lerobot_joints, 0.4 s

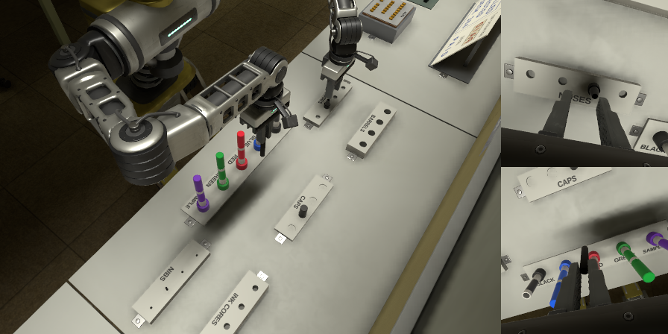R joints 102 20 -96 109 -80 85 -86, 360 -19 192, 0 -1 -100, -11 -99 1, 11. L joints 99 70 -118 115 -95 71 -135, 374 316 74, 0 0 -100, -1 -100 0, 33. Torso joints 363. Base. Camera 667 -479 906, -33 43 -84, 80 60 0
{"right_j1.pos": 102.2, "right_j2.pos": 19.8, "right_j3.pos": -96.2, "right_j4.pos": 108.8, "right_j5.pos": -79.7, "right_j6.pos": 84.8, "right_j7.pos": -85.7, "right_grip.pos": 10, "left_j1.pos": 99.2, "left_j2.pos": 69.8, "left_j3.pos": -117.7, "left_j4.pos": 115.0, "left_j5.pos": -95.2, "left_j6.pos": 71.5, "left_j7.pos": -135.2, "left_grip.pos": 30, "t1.pos": 362.6, "forward.pos": 0.0, "left.pos": 0.0, "turn_left.pos": 0.0}

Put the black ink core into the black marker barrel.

{"right_j1.pos": 102.6, "right_j2.pos": 2.5, "right_j3.pos": -93.1, "right_j4.pos": 100.6, "right_j5.pos": -78.2, "right_j6.pos": 85.2, "right_j7.pos": -79.5, "right_grip.pos": 8, "left_j1.pos": 99.2, "left_j2.pos": 69.9, "left_j3.pos": -117.7, "left_j4.pos": 115.0, "left_j5.pos": -95.2, "left_j6.pos": 71.4, "left_j7.pos": -135.2, "left_grip.pos": 30, "t1.pos": 362.7, "forward.pos": 0.0, "left.pos": 0.0, "turn_left.pos": 0.0}
